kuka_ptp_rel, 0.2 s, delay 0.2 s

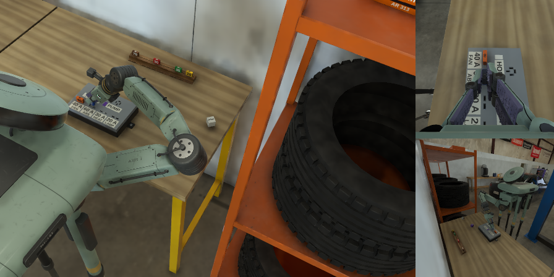R joints 67 108 -78 133 130 -51 150, 555 175 92, -1 63 -78, 100 2 0, 8. Torso joints 618. Base. Camera -201 -571 1234, 57 21 -80, 45 -89 9

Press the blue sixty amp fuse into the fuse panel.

PTP_REL {A1 -0.16, A2 -0.31, A3 -1.19, A4 0.35, A5 -1.00, A6 0.72, A7 -0.02}
GRIP(0.6)
